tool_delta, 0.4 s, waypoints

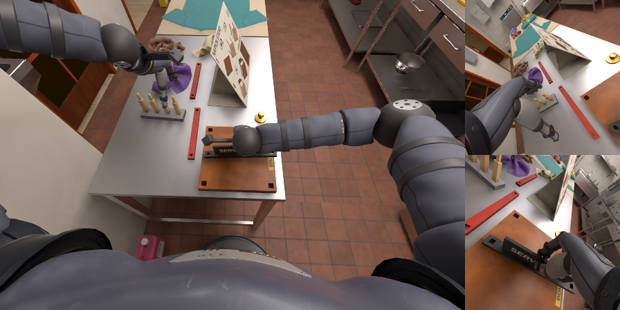R 23 583 367, 0 100 0, 3 0 100, 4, tips 16 35 125, 25 54 126, 6 54 125, -10 43 56, -22 41 51. L -195 405 464, 0 100 0, -8 0 -100, 96, tips 15 12 123, 21 -106 124, 4 -106 125, -13 -107 122, -28 -104 102. Base. Head 5 60. Camera 675, 0 87 50, 100 0 0

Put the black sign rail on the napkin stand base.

R500500509500500500496t502512497i498493498m499495498r500499501l500500500 L500500500 B500500500 E500500
